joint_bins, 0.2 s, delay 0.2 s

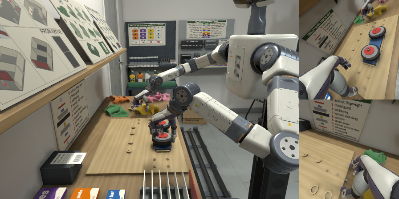R joints 46 64 -64 95 69 -34 41, 584 -299 62, 1 43 -90, 100 -4 0, 45, tips 15 6 121, 15 87 122, 6 44 74, -10 40 66, -22 39 59. L joints 21 46 -19 122 57 -79 0, 480 212 136, 0 0 -100, -77 64 0, 64, tips 15 -7 125, 24 -86 126, 6 -87 126, -10 -40 66, -21 -39 59. Torso joints 760. Base. Camera 550 966 522, -2 -96 -29, -100 3 -2

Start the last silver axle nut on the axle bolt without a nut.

124 124 127 122 126 133 126 56 128 132 126 129 123 128 128 128 128 128 128 128 128 128 128 136 111 114 130 111 119 139 170 128 128 128 128 128 128 128 128 128 128 128 128 128 128 128 127 128 128 128
